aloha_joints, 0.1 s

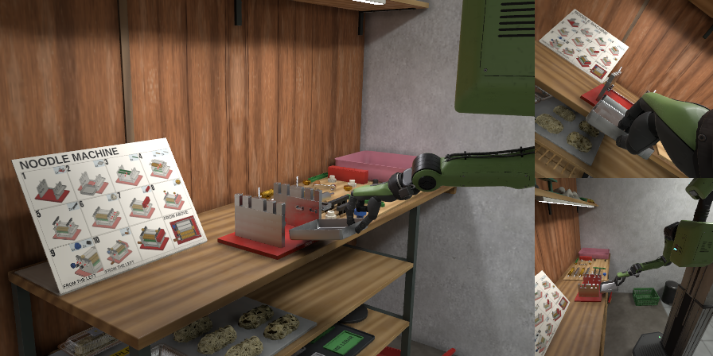R joints -27 30 114 -33 35, 402 -294 78, 32 -1 -95, 94 -12 31, 0, tips 15 39 124, 24 53 126, 6 53 125, -10 43 55. Torso joints 817. Base. Camera -26 864 469, 49 -84 -22, -86 -50 0
[-0.468, 0.521, 1.989, -0.579, 0.612, 0.00, 0.015, 0.039, 0.124, 0.024, 0.053, 0.126, 0.006, 0.053, 0.125, -0.010, 0.043, 0.055, 0.817, 0.000, 0.000, 0.000]

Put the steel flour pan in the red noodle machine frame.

[-0.432, 0.496, 1.951, -0.561, 0.586, 0.00, 0.018, 0.052, 0.119, 0.022, 0.045, 0.123, 0.005, 0.046, 0.121, -0.010, 0.043, 0.055, 0.817, 0.000, 0.000, 0.000]
